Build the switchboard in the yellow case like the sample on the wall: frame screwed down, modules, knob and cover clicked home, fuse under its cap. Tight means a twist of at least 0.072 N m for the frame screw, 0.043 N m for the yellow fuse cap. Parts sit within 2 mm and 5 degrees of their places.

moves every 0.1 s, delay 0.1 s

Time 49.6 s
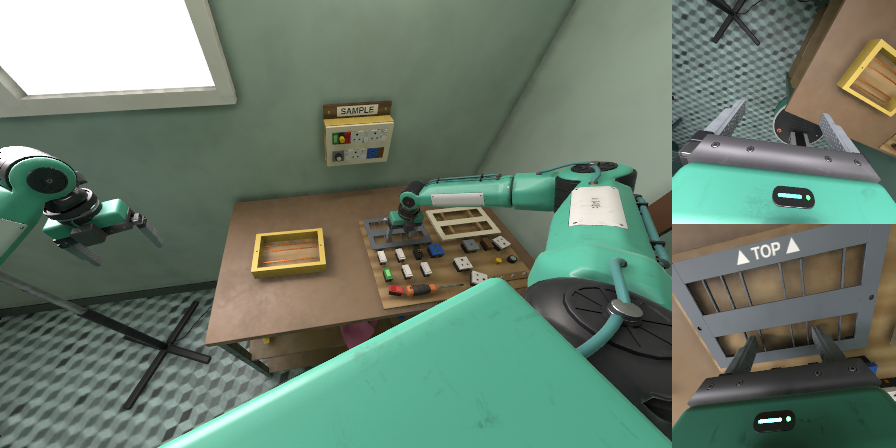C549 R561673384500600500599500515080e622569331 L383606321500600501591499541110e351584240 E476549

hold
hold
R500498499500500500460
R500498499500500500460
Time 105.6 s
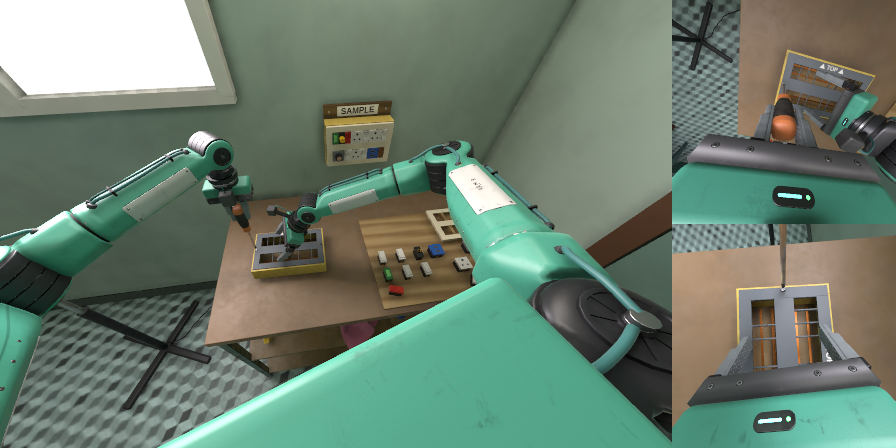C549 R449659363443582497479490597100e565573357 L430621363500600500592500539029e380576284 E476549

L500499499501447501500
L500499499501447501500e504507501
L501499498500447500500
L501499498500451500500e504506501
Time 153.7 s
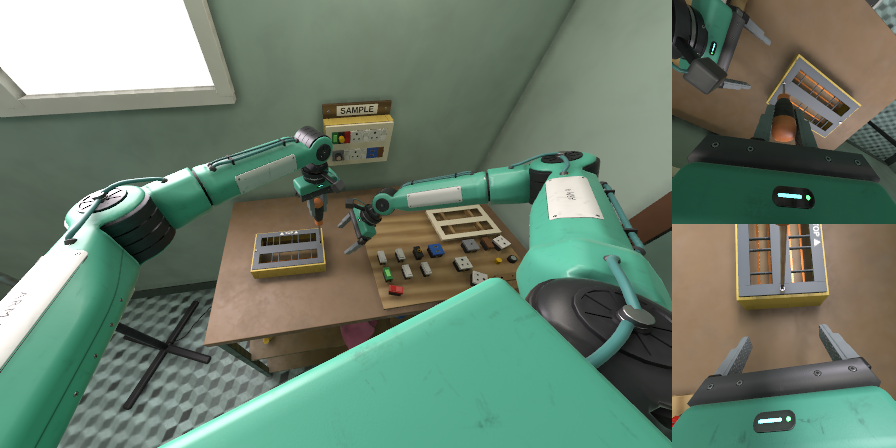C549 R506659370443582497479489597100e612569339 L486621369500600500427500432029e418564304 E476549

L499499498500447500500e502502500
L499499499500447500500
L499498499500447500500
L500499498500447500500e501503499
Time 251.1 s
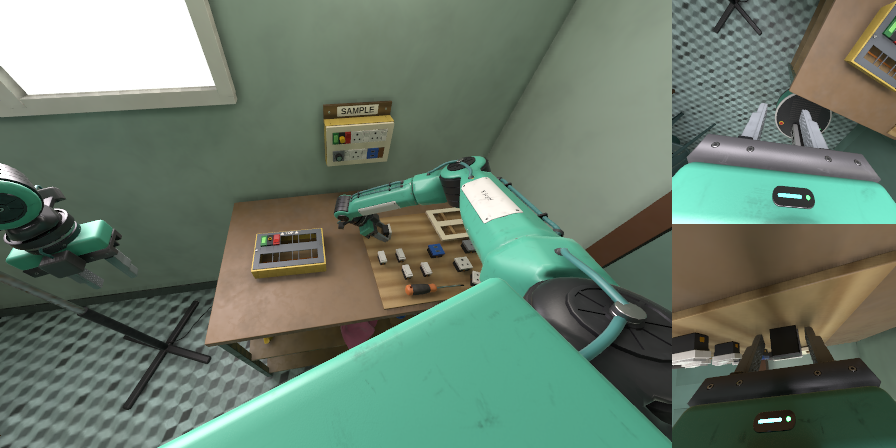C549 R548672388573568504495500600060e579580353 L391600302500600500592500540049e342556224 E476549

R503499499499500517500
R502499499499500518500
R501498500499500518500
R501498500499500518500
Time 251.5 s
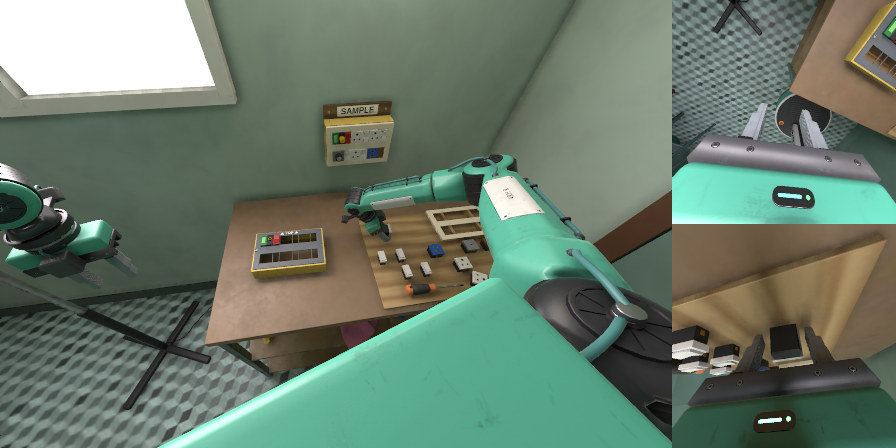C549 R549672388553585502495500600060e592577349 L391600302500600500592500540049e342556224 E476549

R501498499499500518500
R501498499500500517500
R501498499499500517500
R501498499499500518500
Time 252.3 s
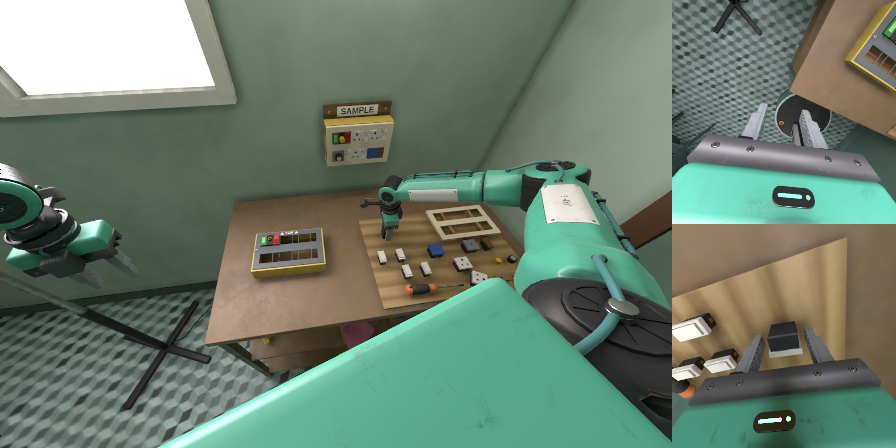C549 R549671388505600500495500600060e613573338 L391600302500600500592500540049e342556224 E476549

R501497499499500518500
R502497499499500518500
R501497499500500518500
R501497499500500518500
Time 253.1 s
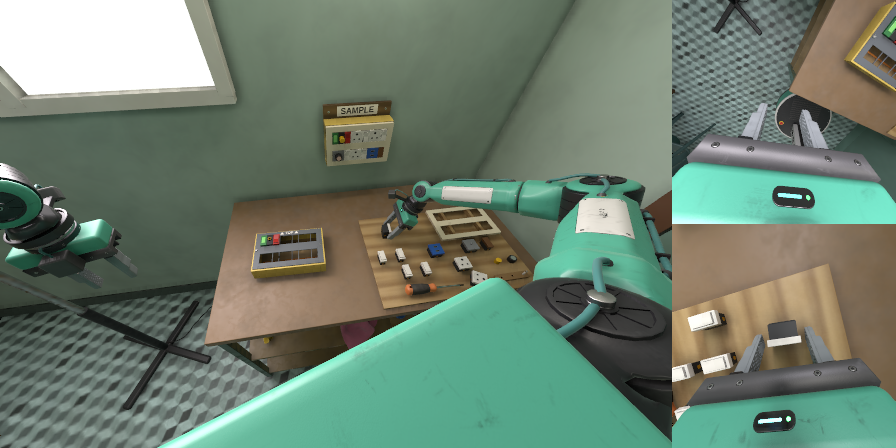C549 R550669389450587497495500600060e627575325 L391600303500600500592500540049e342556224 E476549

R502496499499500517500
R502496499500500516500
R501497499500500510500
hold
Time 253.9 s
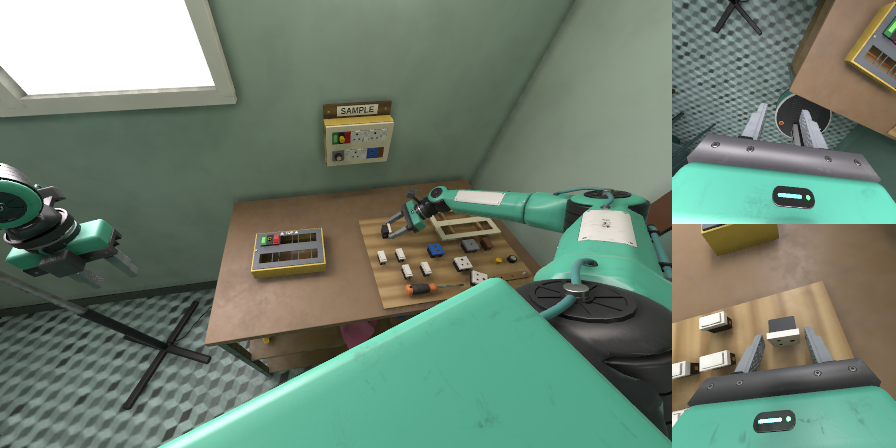C549 R551667389429571496495500600060e629579322 L391600303500600500592500540049e342556224 E476549

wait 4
R499502499
R498504499
R498505499
R500505499
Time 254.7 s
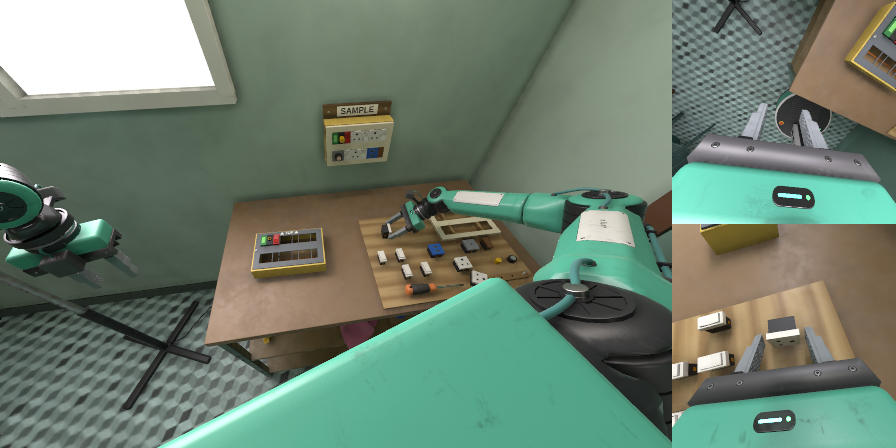C549 R550669389429571496495500600060e628579323 L391600303500600500592500540049e342556224 E476549

hold
hold
R500499499500500500460
R500499499500500500460
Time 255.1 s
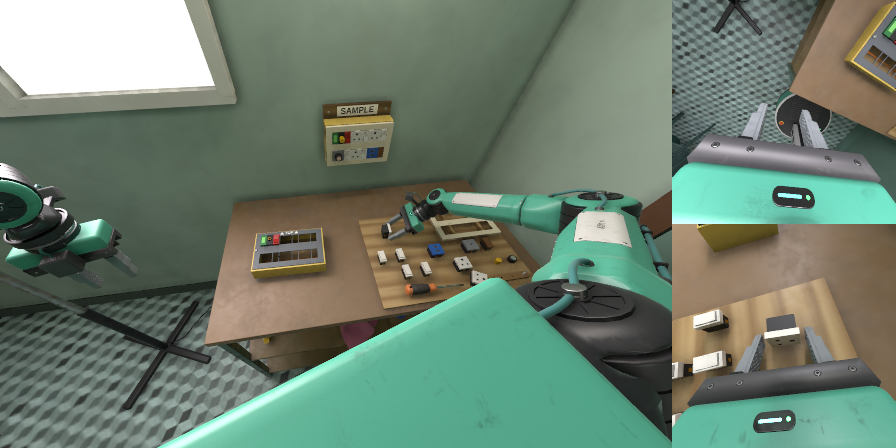C549 R550670389429571496495500600058e628580323 L391600303500600500592500540049e342556224 E476549

R499499499500500500460
R500499499500500500490
R500499499500500500490
R500499499500500500490
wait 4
R500494499501500499500
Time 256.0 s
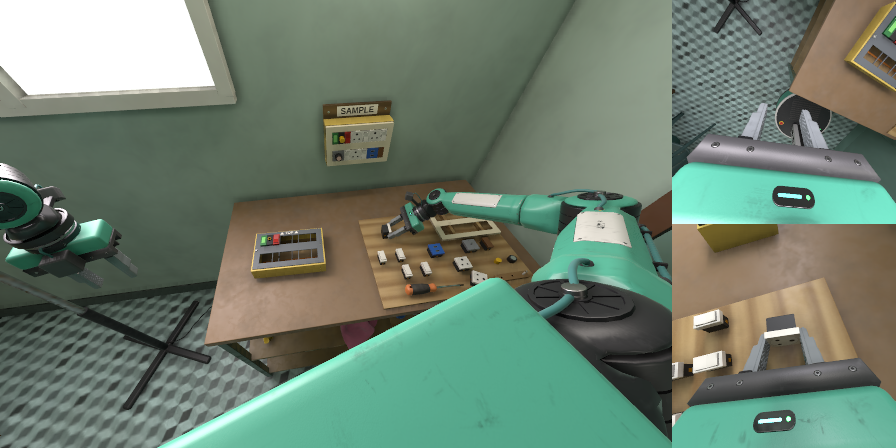C549 R550670389429571496495501600043e628580323 L391600303500600500592500540049e342556224 E476549

R500490499501500496500
R500491499500501490500e499487506
R499496499500500485500
R499498499501499482500
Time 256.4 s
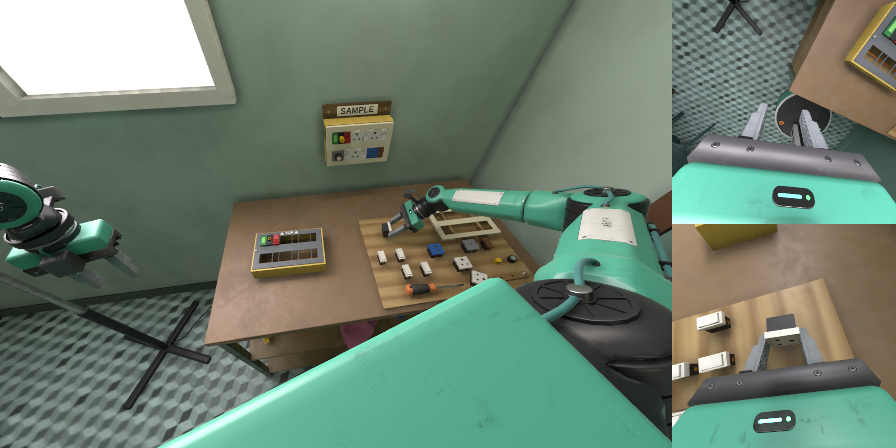C549 R550668389437578497495501600043e628575324 L391600303500600500592500540049e342556224 E476549

R499499498501500482500
R500497499501500482500
R500497499501500482500
R501497499501500481500
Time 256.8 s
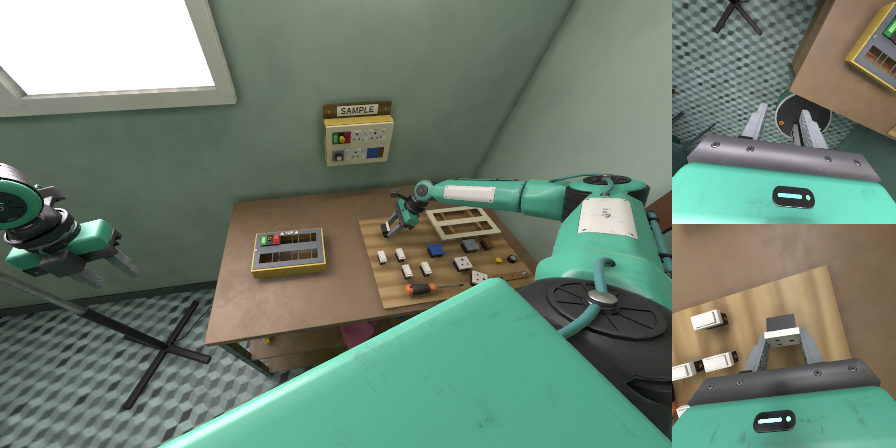C549 R550668389457590497495500600043e626573327 L391600303500600500592500540049e342556224 E476549

R501497499501500481500
R500497499501500482500
R500497499501500482500
R500497499501500482500e479498518
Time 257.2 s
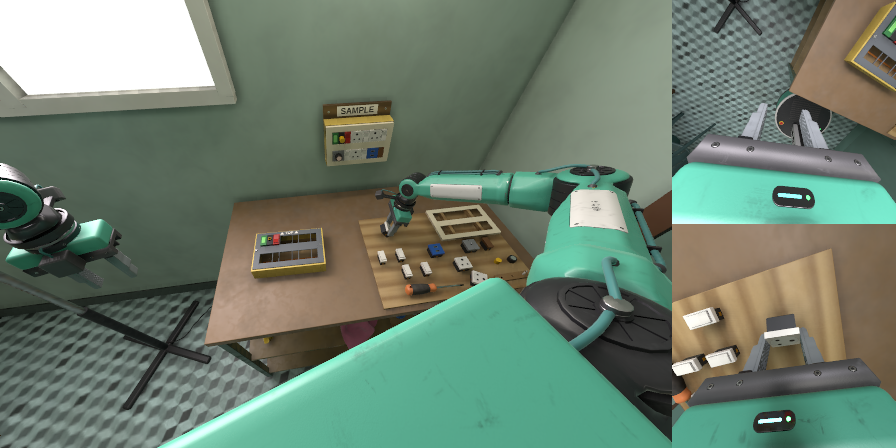C549 R551667389488599499495500600043e619571334 L391600303500600500592500540049e342556224 E476549

R499498499501500482500
R499499499501500481500
R500500498501500481500
R500499499501500482500
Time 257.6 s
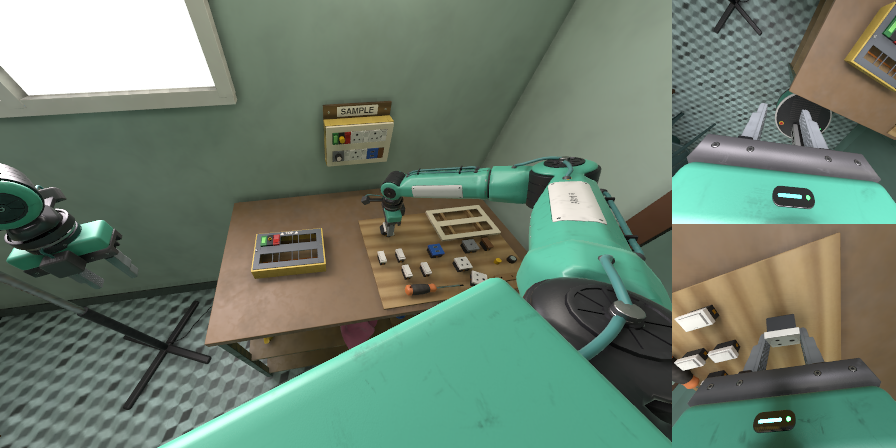C549 R551667389512599500495500600043e612572339 L391600303500600500592500540049e342556224 E476549

R500500498501500482500
R500500499501500482500
R500500499501500482500
R499499499501500482500
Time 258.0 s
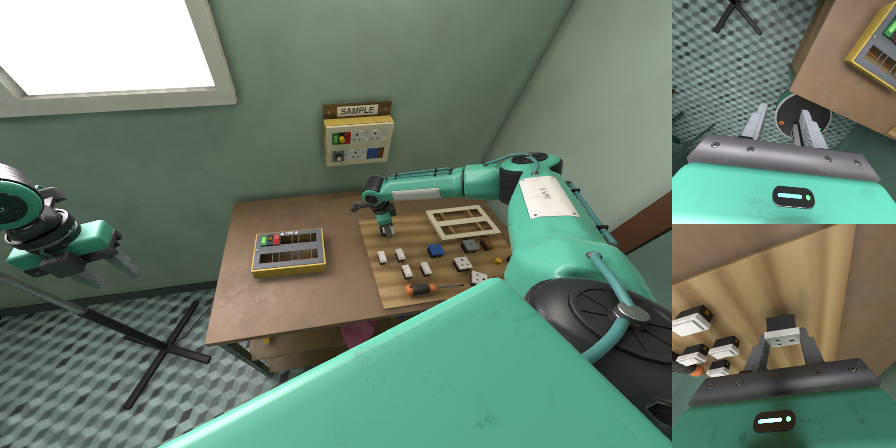C549 R551667389542591502495500600043e598574347 L391600302500600500592500540049e342556224 E476549

R499499499501500482500e466504514
R500500499501500484500
R500502499501500487500
R500505498500500493500
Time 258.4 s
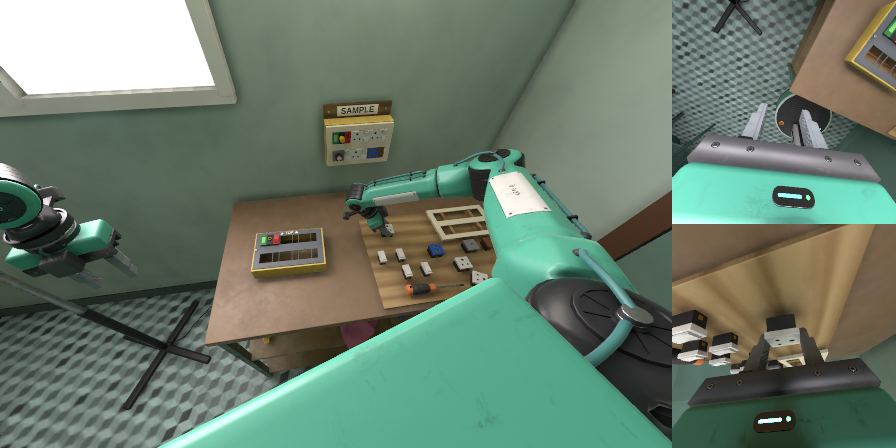C549 R551667389564577503495500600043e586576352 L391600302500600500592500540049e342556224 E476549

R500507498
R501505499
hold
hold
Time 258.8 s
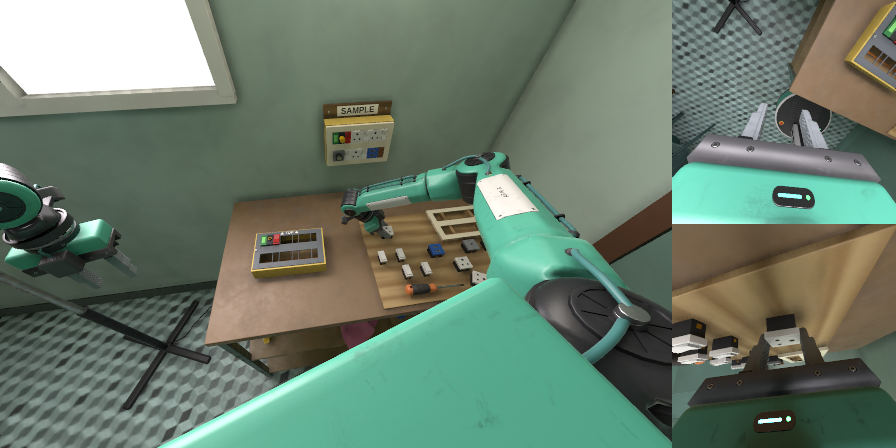C549 R550669388567574503495500600043e584577352 L391600302500600500592500540049e342556224 E476549

hold
R501501500500500500517
hold
hold
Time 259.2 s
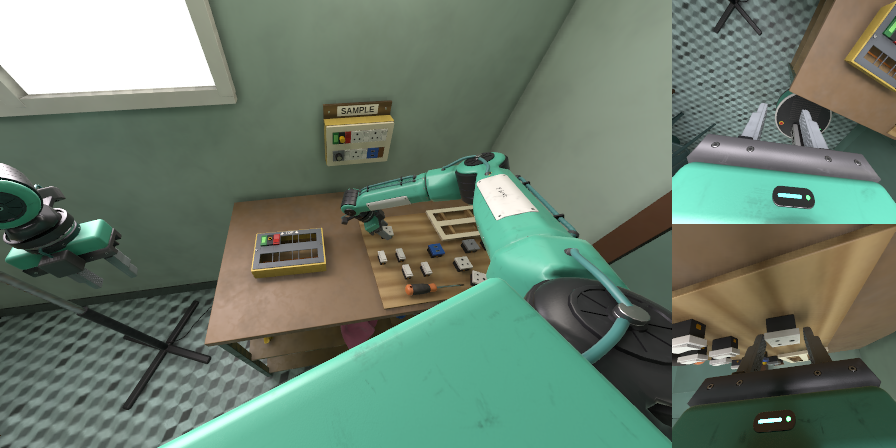C549 R550670388567574503495501600060e584577352 L391600302500600500592500540049e342556224 E476549

hold
R499497498501500504500
R498496499500500510500
R498494499499500515500
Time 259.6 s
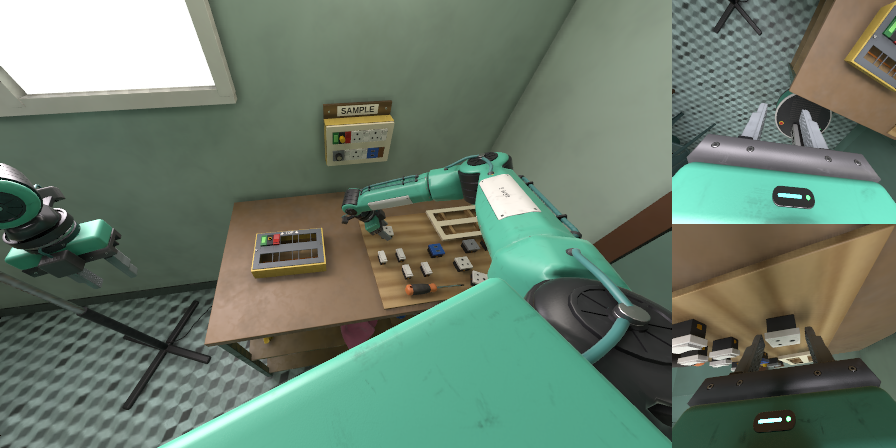C549 R550669388562579503495500600060e587576351 L391600302500600500592500540049e342556224 E476549

R498494499499500516500
R497494499499500516500
R496493499499500516500
R497493499500500516500
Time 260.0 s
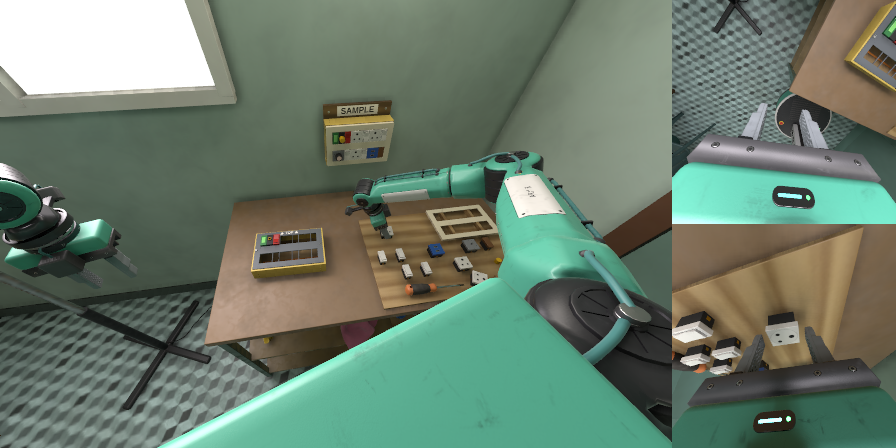C549 R549667388543590502495500600060e596574348 L391600302500600500592500540049e342556224 E476549

R499494499500500516500
R501496499499500516500
R503498499499500516500e522495487
R504500499499500516500
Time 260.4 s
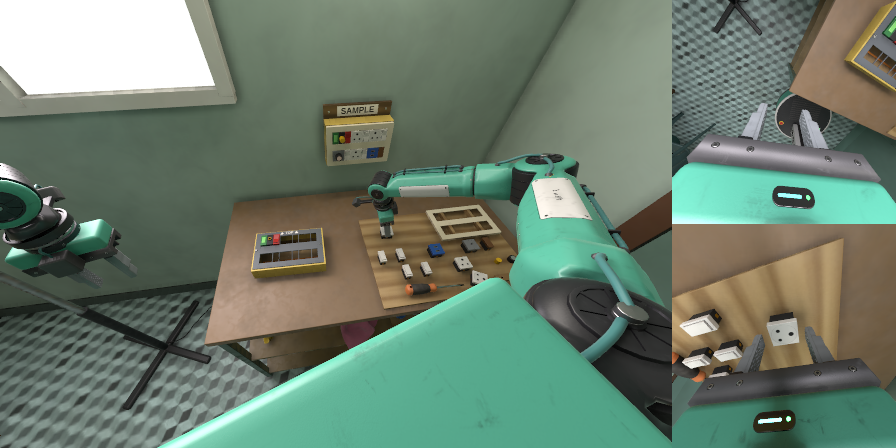C549 R548665388520598501495500600060e607572343 L391600302500600500592500540049e342556224 E476549

R504500499499500516500
R503499499499500512500
hold
hold
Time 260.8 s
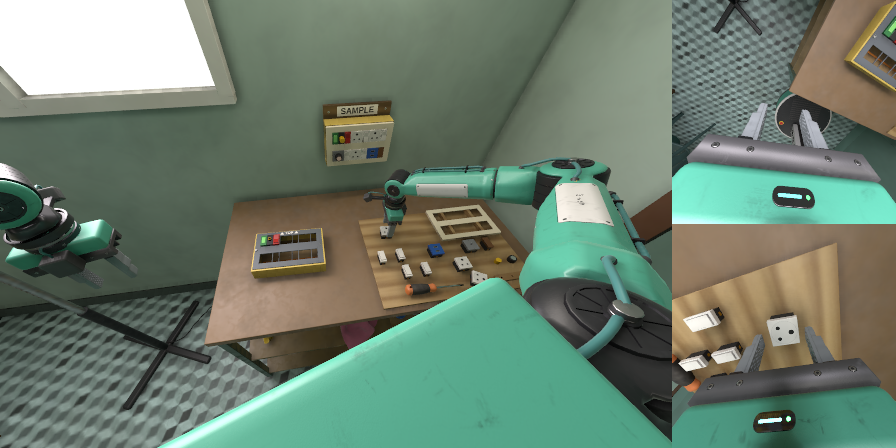C549 R549665388500600500495500600060e616571337 L391600303500600500592500540049e342556224 E476549

hold
hold
R501499499
hold
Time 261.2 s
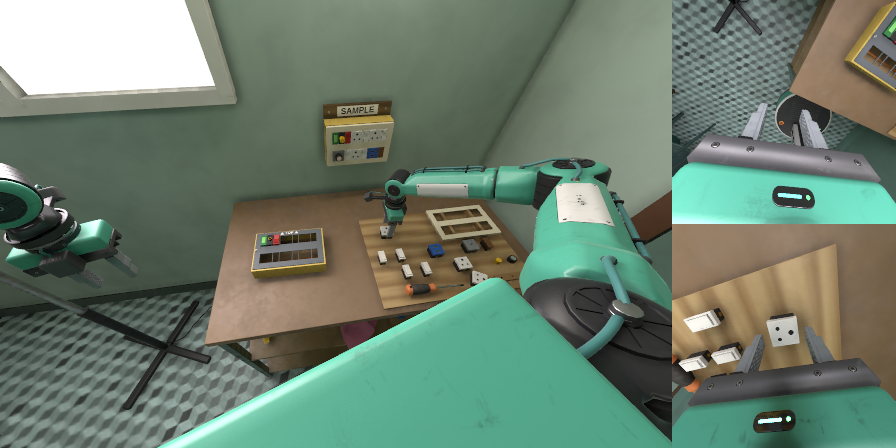C549 R549665388501600500495501600060e616571337 L391600303500600500592500540049e342556224 E476549

hold
hold
R500503499
R499507499
R499508499
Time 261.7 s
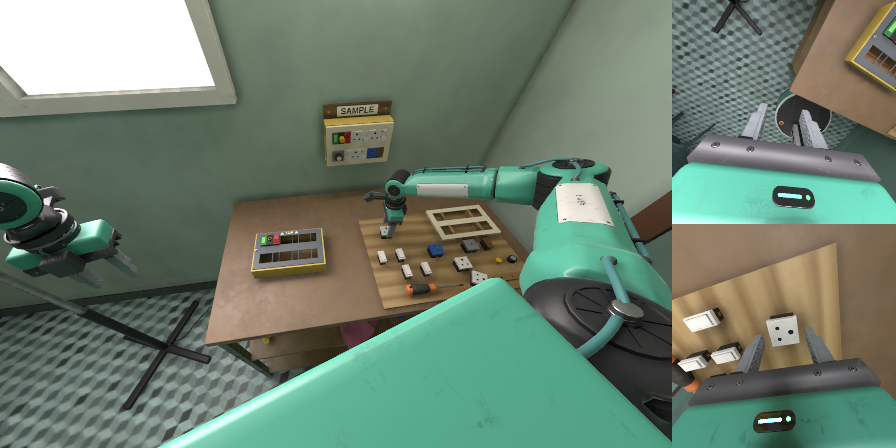C549 R549666388501600500495501600060e616572337 L391600303500600500592500540049e342556224 E476549

R500506499
R500503499
R500500499501501501500
hold
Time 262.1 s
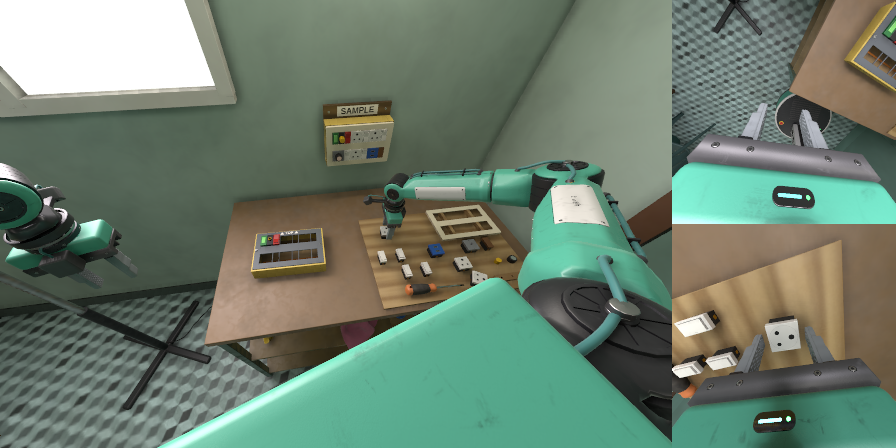C549 R549669388501600500495500600060e615573337 L391600302500600500592500540049e342556224 E476549

R500499499500500500460
R500499499500500500460
R500499499500500500460
R500499499500500500460
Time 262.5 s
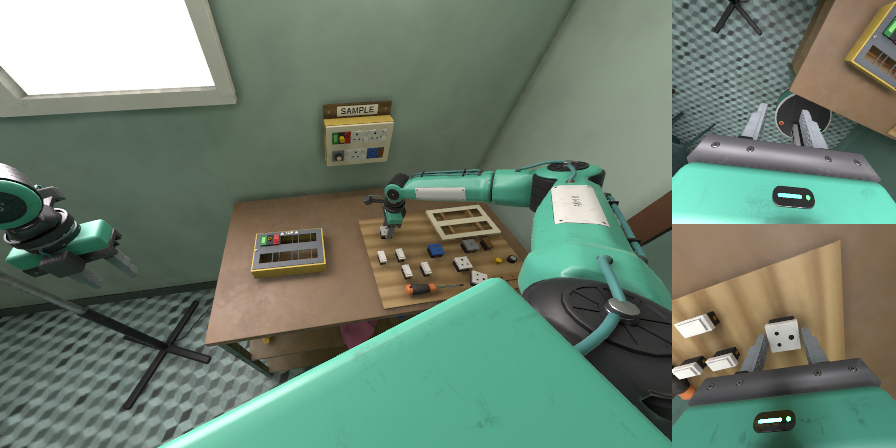C549 R549669388500600500496500600044e615573337 L391600303500600500592500540049e342556224 E476549

R500499499500500500490
R500499499500500500490
R500499499500500500490
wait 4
R500489499
R499478499500499500500
R495466498
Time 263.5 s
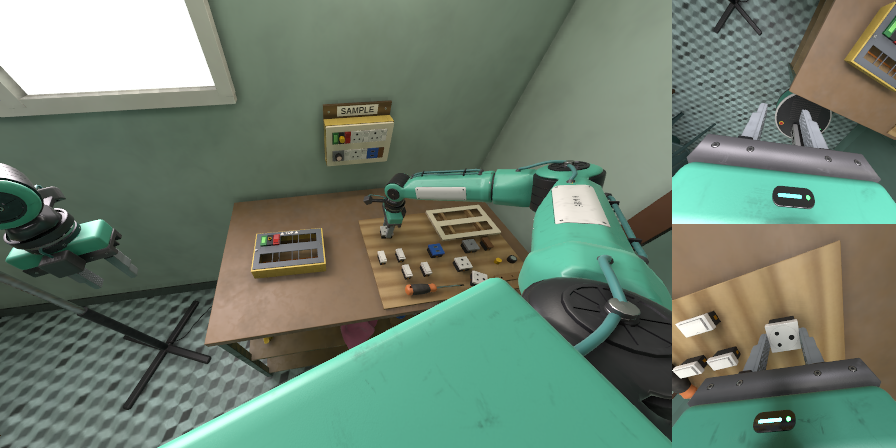C549 R549667388500600500496500600043e616572336 L391600302500600500592500540049e342556224 E476549

R488460497500499500500e499487503
R472468495e488491511
R457481492500499500500e476500518
R450492491e469504521
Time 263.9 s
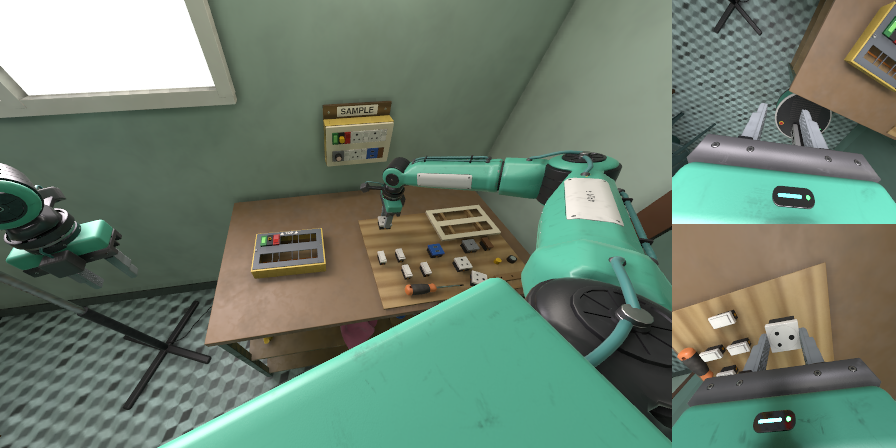C549 R540652387500600500494500600043e612567340 L391600303500600500592500540049e342556224 E476549

R449497492500499500500
R450499492500498500500
R450499491
R449499491500499500500
